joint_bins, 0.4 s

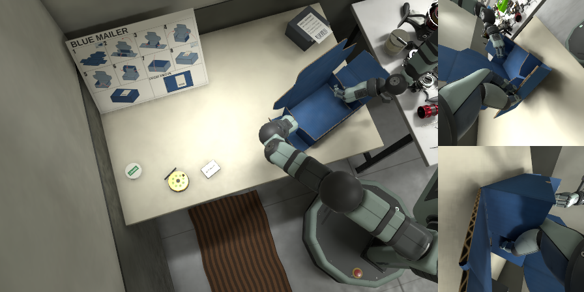R joints 105 31 0 115 -52 32 -146, 487 -212 39, 72 -19 -67, 26 97 0, 0, tips 14 28 105, 17 38 104, 3 39 101, -10 38 100. L joints 115 8 14 75 -27 -41 -89, 549 76 125, 12 0 -99, 23 97 3, 0, tips 14 -31 104, 18 -42 105, 3 -43 103, -10 -41 102. Torso joints 755. Base. Camera 478 509 1291, 18 -22 -96, -80 -60 -1

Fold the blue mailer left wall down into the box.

128 128 128 128 128 128 128 0 128 128 128 128 128 128 128 128 128 128 128 128 142 82 126 128 159 128 151 0 127 128 128 128 127 129 128 128 128 128 128 127 128 128 128 128
